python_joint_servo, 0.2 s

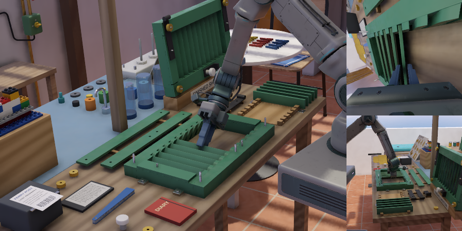R joints 3 46 1 113 60 52 -63, 496 139 814, -11 70 -71, 12 -70 -70, 18. Torso joints 498. Base. Camera -575 1304 1608, 66 -64 -40, -72 -69 -6
arm.servo_j([0.052, 0.803, 0.022, 1.967, 1.048, 0.901, -1.100])
arm.gripper.move(0.018)
torso.move(0.498)
base.move(0.000, 0.000, 0.000)

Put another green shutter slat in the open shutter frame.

arm.servo_j([0.061, 0.787, 0.014, 1.969, 1.032, 0.918, -1.093])
